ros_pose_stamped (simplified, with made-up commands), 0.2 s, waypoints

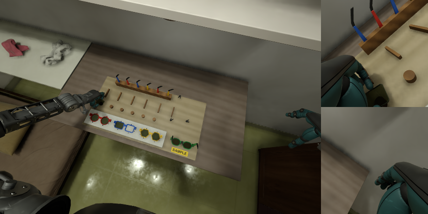R 449 -409 341, 0 0 -100, 100 0 0, 96, tips 15 -12 123, 21 106 124, 4 106 125, -13 107 122. L 424 489 30, 0 0 -100, -98 18 0, 19, tips 17 -22 107, 17 -69 108, 7 -44 65, -10 -41 58. Base. Head 17 69. Camera 213 17 822, 35 11 -93, 30 -96 0
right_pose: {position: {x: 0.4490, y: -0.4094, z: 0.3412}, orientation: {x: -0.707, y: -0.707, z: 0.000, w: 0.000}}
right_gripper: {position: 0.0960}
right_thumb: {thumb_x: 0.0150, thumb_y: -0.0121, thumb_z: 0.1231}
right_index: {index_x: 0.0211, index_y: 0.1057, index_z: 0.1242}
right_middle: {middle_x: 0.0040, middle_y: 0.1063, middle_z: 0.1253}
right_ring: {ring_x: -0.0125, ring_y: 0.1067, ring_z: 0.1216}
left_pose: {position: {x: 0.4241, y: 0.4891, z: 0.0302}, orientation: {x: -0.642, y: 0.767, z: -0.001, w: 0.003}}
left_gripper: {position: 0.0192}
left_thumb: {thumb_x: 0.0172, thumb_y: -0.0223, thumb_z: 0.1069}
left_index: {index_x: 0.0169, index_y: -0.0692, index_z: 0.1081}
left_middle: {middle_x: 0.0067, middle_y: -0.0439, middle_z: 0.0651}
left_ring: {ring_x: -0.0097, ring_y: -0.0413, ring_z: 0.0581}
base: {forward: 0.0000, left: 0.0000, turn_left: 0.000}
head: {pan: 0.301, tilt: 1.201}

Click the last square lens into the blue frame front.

right_thumb: {thumb_x: 0.0149, thumb_y: -0.0120, thumb_z: 0.1231}
left_pose: {position: {x: 0.4156, y: 0.4687, z: 0.0392}, orientation: {x: -0.649, y: 0.761, z: 0.001, w: -0.002}}
left_gripper: {position: 0.0047}
left_thumb: {thumb_x: 0.0167, thumb_y: -0.0251, thumb_z: 0.1060}
left_index: {index_x: 0.0180, index_y: -0.0648, index_z: 0.1067}
left_middle: {middle_x: 0.0067, middle_y: -0.0449, middle_z: 0.0645}
left_ring: {ring_x: -0.0097, ring_y: -0.0413, ring_z: 0.0580}
